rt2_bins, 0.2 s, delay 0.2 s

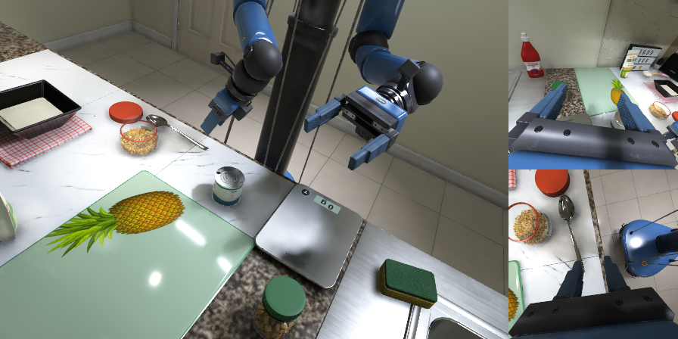R 501 25 59, -1 -42 -91, -100 1 0, 40. L 611 321 236, 88 -36 -30, -38 -93 0, 94. Camera 1090 381 549, -70 -26 -66, -50 84 19

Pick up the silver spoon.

0 135 113 128 128 128 132 148 128 128 128 128 128 128 0
